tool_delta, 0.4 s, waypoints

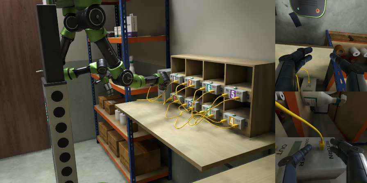R 149 357 1846, -8 -8 99, -11 -99 -9, 47, tips 0 -33 146, 12 32 147, -12 31 147. L -233 426 1766, 23 97 10, -42 1 91, 46, tips 0 32 145, 12 -31 147, -12 -31 147. Base. Camera 1402, -1 23 97, 100 5 0

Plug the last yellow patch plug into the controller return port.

R510532472500501500499t500500500i500500500m500500500 L500500500500500500501t500499500i500500500m500499500 B500500500
